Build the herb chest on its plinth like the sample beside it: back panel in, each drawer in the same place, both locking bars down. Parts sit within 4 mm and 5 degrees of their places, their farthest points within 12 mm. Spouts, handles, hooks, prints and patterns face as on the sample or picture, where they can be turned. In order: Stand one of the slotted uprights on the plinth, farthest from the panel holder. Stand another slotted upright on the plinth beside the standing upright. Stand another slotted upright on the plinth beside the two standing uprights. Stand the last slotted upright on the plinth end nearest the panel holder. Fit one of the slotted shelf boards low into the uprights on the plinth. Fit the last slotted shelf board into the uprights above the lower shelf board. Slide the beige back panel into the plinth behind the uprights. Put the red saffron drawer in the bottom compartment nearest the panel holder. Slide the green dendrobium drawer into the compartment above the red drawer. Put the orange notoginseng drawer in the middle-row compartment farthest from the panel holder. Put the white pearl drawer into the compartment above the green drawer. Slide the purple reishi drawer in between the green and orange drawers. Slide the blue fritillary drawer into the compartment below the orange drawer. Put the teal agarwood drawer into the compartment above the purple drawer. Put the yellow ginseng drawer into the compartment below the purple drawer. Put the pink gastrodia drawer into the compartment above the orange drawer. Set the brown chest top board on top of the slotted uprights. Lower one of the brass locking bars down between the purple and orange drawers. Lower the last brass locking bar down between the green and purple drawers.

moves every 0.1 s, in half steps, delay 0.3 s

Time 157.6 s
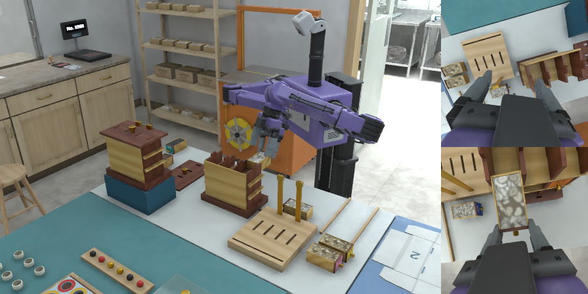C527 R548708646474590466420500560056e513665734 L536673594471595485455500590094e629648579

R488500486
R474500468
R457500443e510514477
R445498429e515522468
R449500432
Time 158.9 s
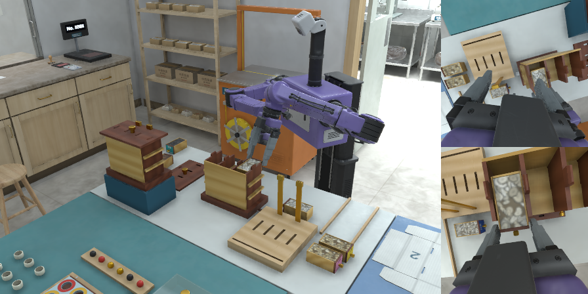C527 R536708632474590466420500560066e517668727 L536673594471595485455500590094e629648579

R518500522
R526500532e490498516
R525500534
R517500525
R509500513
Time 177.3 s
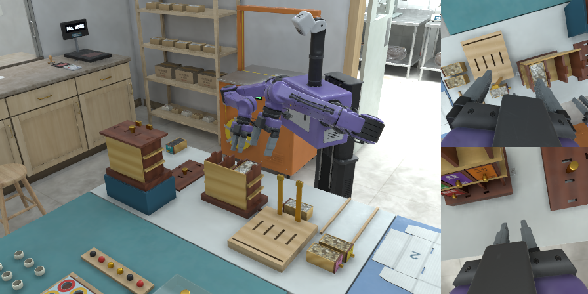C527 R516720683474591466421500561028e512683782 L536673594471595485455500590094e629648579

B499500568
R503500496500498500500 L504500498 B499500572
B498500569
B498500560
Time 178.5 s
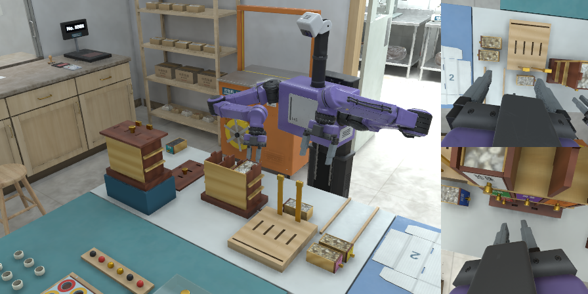C527 R533720649488591460405500530028e495683741 L583674572477595477428500569094e675648590

hold
hold
R509502495500494500500
R523504488503486501538
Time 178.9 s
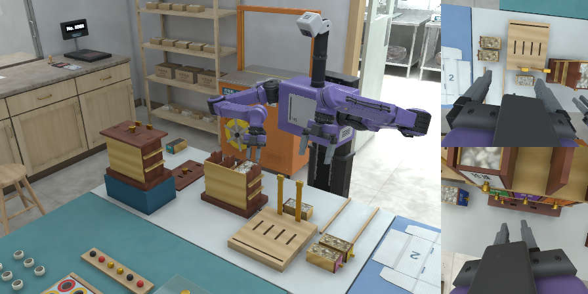C527 R533720650487591460405500531028e495683742 L582673573478595476428500569094e674648590

R542510476505472502500
R557512466508462503500e510514445
R566516461508456503500e516518435
R569516460508454503500e520520431
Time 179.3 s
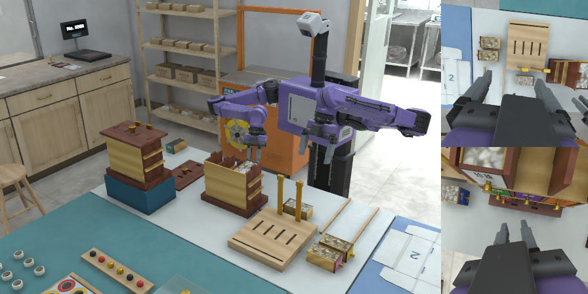C527 R534720649488591460404500528036e495683740 L582673573478595476428500569094e674648590

R569518460508454503500e521516433
R568518458508452503500e524516433
R562518454508452503500e528518433
R557518450508452503500
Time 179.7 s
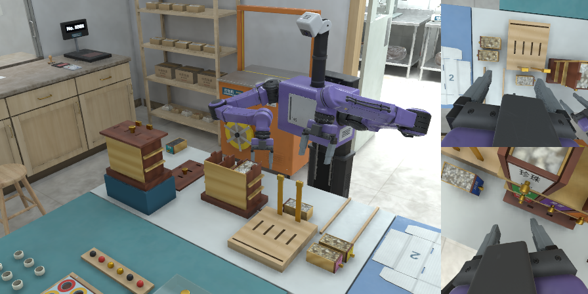C527 R544722643496593462400498505066e497685730 L582673573478595476428500569094e674648590

R551518446508454503500
R545518443508454503500e538514435
R537518440508454503500
R529520438508452503500
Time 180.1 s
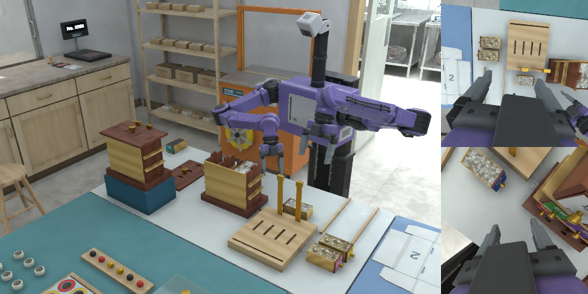C527 R555726636504594467403496477066e502688719 L582673573478595476428500569094e674648590

R520520435508452503500
R516520435508452503500e549510443
R511518434508454503500e554508443
R507518435506456503500e556506444
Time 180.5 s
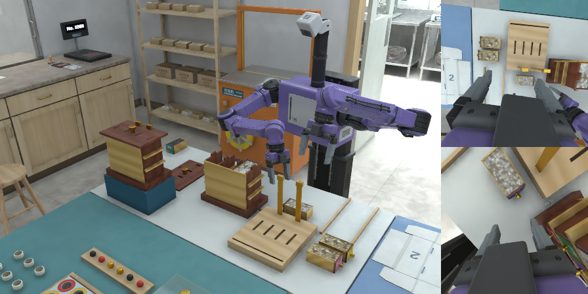C527 R562729626511596475413497451066e509690707 L582673573478595476428500569094e674648590

R504516446505464502500
R501514459503472501500
R501508477
R499502489
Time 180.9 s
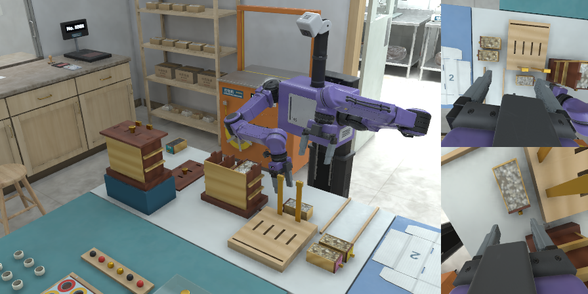C527 R564732614515597484430499429066e518691697 L582673573478595476428500569094e674648590

hold
R497498499500500500500
hold
R500500500
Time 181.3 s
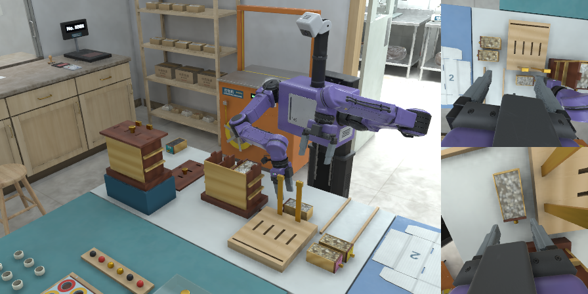C527 R565734609517598487439500421066e522690693 L582673573478595476428500569094e674648590

hold
hold
R502512499
R504526495501500502500
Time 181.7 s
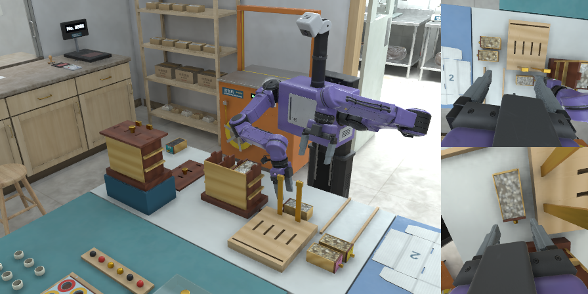C527 R565734609517598487439500421066e523690693 L582673573478595476428500569094e674648590

R508544494e518522495
R511554492e522528495
R511552492
R508542494498500501500
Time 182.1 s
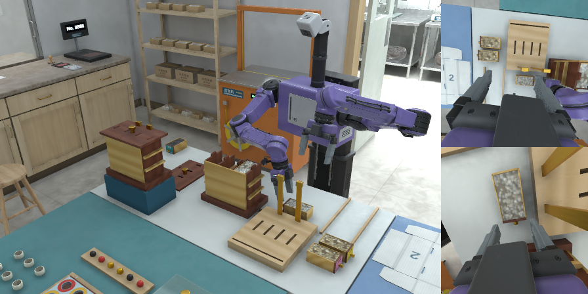C527 R565736609517598488439500421066e523691692 L582673573478595476428500569094e674648590

R505524497
hold
hold
R500500500500500500460
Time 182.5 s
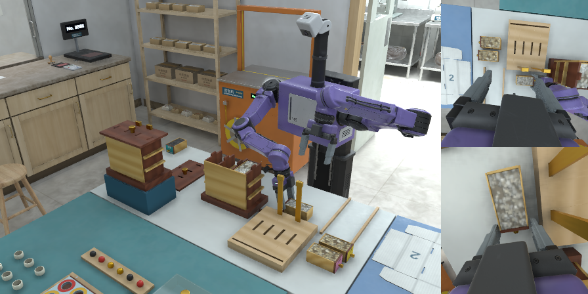C527 R567745607516598488439500421066e526695692 L582673573478595476428500569094e674648590

R500500500500500500460
R498500501500500500490
R500500500500500500490
R500496500500500500490
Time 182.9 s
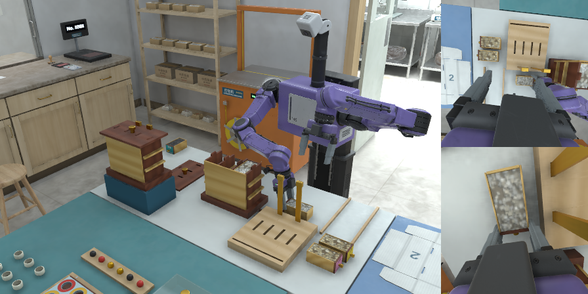C527 R567745607516598487439500421056e526695692 L582673573478595476428500569094e674648590

R500482500
R500466500
R500452500e495482496
R498450501
R500462500
hold
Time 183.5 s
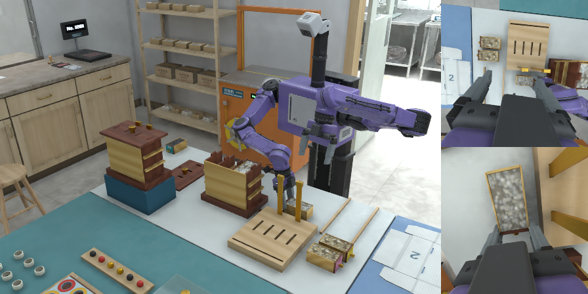C527 R567743607516598487439500421056e526694692 L582673573478595477428500569094e674648590

hold
hold
hold
R499496503500506500500
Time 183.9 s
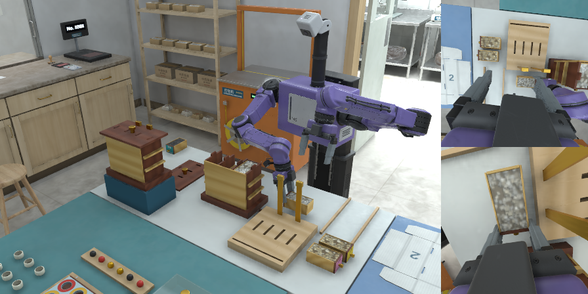C527 R567737607516598487439500421056e525691691 L582673573478595476428500569094e674648590

R499494507500516500500
R497490520500528500500
R494488537500538500500e465498527
R493488560499544498500e451500541
R490488580499548498500e441500556
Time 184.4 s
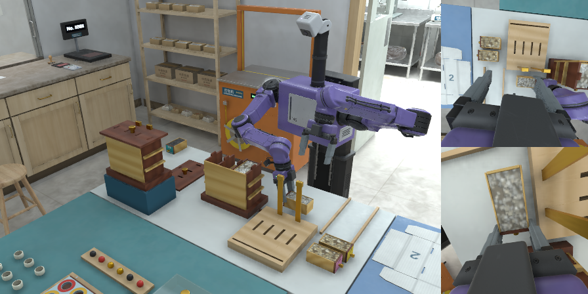C527 R567736607515598487437500423056e525691691 L582673573478595477428500569094e674648590

R485492600502550499500e432496569
R481492616502550499500e431492576
R474494624502548499500e432486585
R468492625502548499500e434482593
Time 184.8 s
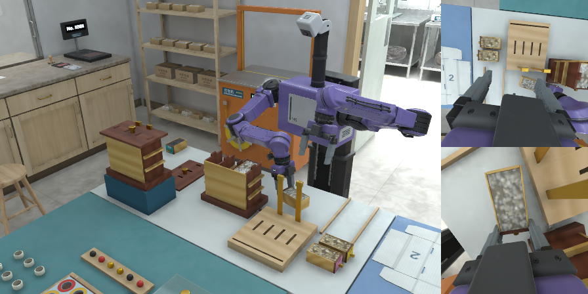C527 R566734615512598483420499440056e518690697 L582673573477595477428500569094e674648590

R459492625502548499500e442478596
R453492622502550499500e447478602
R445494612502550499500e456476602
R442496600502550499500e463478603
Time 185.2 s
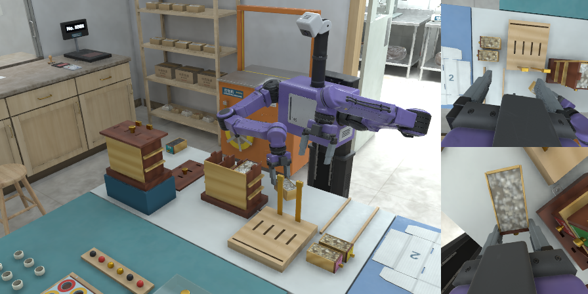C527 R562733635507598480406499465056e506689711 L582673573477595477428500569094e674648590

R438500584503550501500e472480593
R438504571503550501500e481482584
R436508554503550501500e487488574
R436512542500548500500
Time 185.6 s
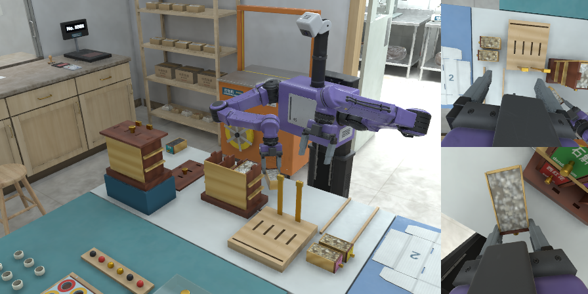C527 R553732654501598479400500493056e498685729 L582673573477595477428500569094e674648590

R433514535500548500500
R431516532500548500500
R426514532500550500500
R426514532501548502500e501492558
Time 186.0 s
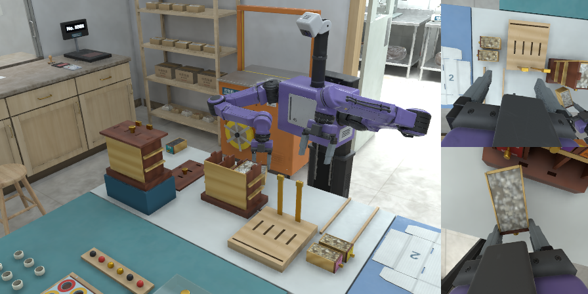C527 R543733664496598480403500522056e495683742 L582673573477595477428500569094e674648590

R436512529501540502500e504498547
R451508523501530502500
R471504513
hold
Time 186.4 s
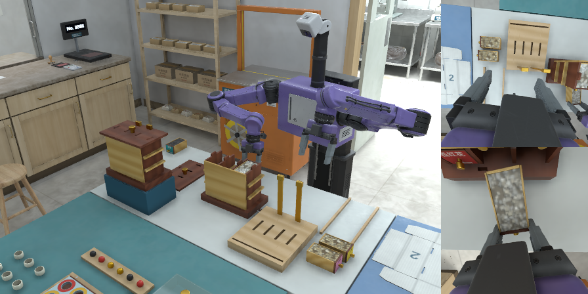C527 R531736670490598482413500549056e495681752 L582673573478595477428500569094e674648590

hold
hold
hold
hold
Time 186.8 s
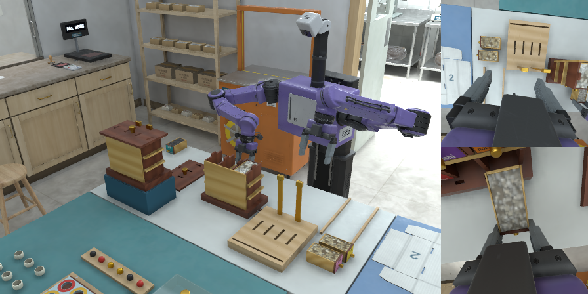C527 R524737673488598484420499560056e495681757 L582673573478595476428500569094e674648590

hold
R495502491497500499500
R491504482
R485504476
R485500476
R484498479
R486498482498500501500
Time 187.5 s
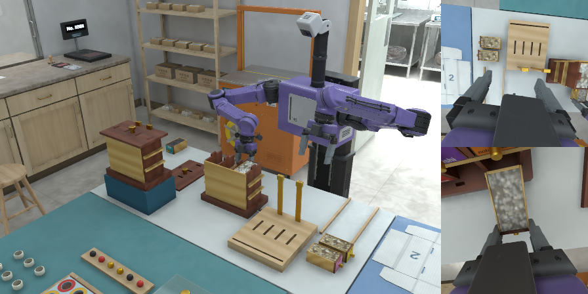C527 R524737672488598484420500560056e495681757 L582673573478595476428500569094e674648590

R489498488
hold
hold
hold
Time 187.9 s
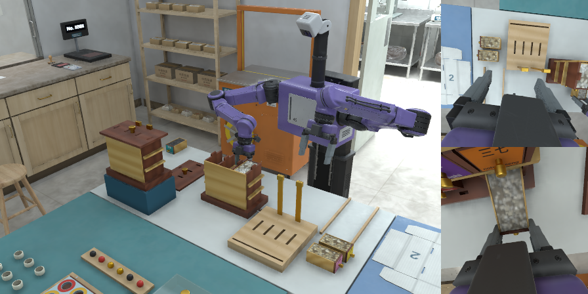C527 R521738668488598484420500560056e495681754 L582673573478595476428500569094e674648590

hold
R492500489
R482500473
R465500455e500508469
R456500442e499508460
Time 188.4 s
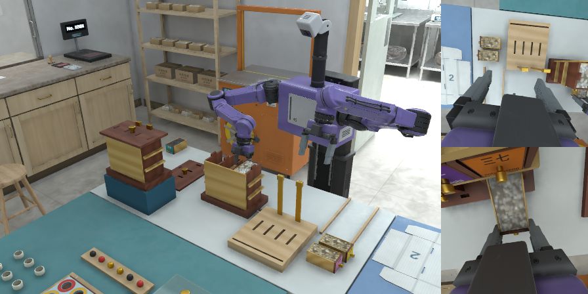C527 R520737667488598483420500560056e495681754 L582673573478595476428500569094e674648590

R457500443e501510459
R465500455e501506468
R480500474
R492500489500500500510
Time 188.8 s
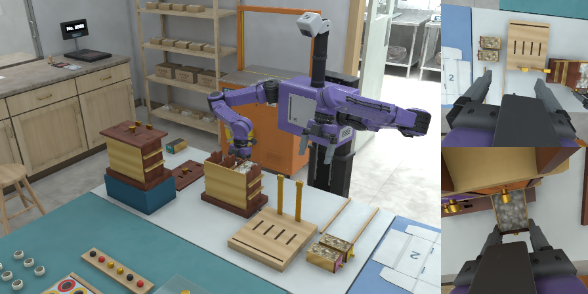C527 R516738661488598483420500560056e495682749 L582673573478595476428500569094e674648590

hold
hold
hold
R501500502
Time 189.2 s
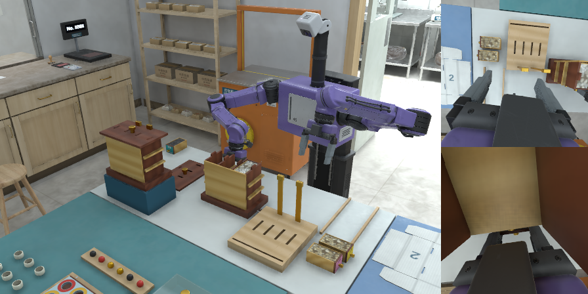C527 R511738655488598483420500560067e495683745 L582673573478595476428500569094e674648590

R508500511
R517500525
R524500533
R526500534
R519500524
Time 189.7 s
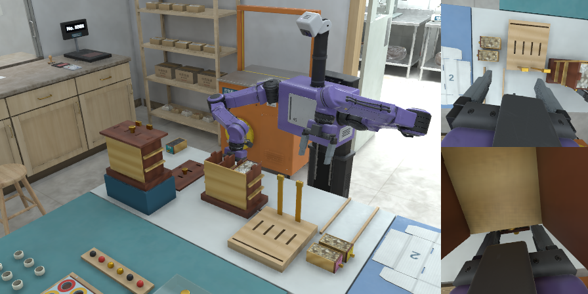C527 R512738656488598484420500560066e495683745 L582673573478595477428500569094e674648590

hold
hold
hold
R500500500500500500462
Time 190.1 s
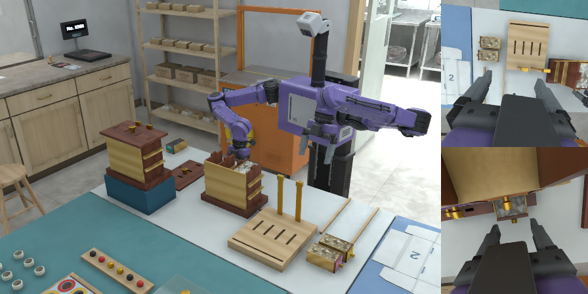C527 R516738661488598483420500560066e495682749 L582673573478595476428500569094e674648590

hold
hold
hold
R500500500498500501500
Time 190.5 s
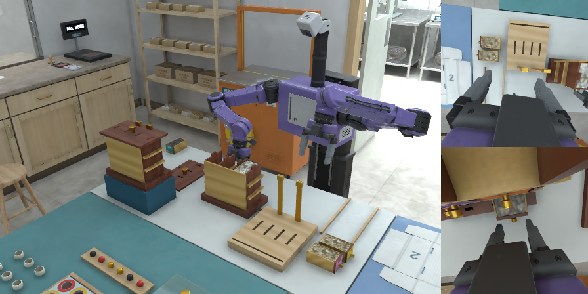C527 R516738661488598483420500560034e495682749 L582673573478595476428500569094e674648590

R497498499495500503500
R497498499489500508500e503510514
R496498497481502515500
R497498495474502520500
R494496489471502522500
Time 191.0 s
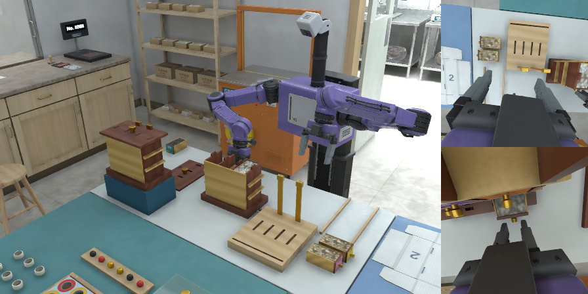C527 R516738661487598482420501560028e495682750 L582673573478595476428500569094e674648590

R490496485473502521500
R477496469481500515500
R465498455e501512481
R463500451
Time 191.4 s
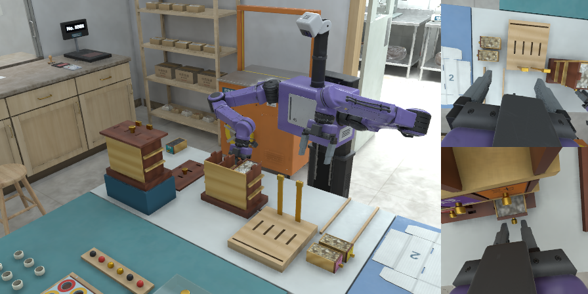C527 R515737660478593470421500561028e495684754 L582673573478595476428500569094e674648590

R470500459498500501500
R481500476
hold
hold
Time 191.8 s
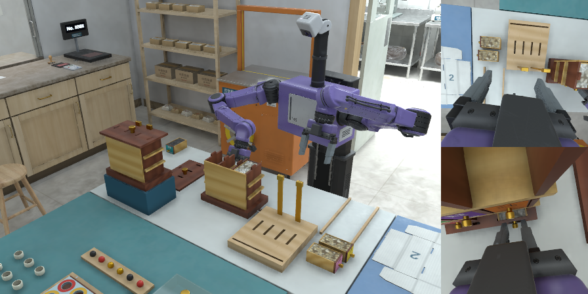C527 R511737654472589463421500561028e496685752 L582673573478595476428500569094e674648590

hold
hold
R513494516 L500500500500492500500
R526488532 L500500500499484498500
